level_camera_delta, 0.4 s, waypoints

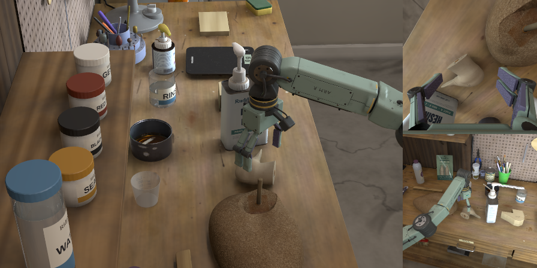R 137 986 1262, 0 100 0, -71 0 -70, 108. Base. Camera 1980, 0 59 81, 100 0 0

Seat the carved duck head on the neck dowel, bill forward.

R493509509500499500500 B500500500
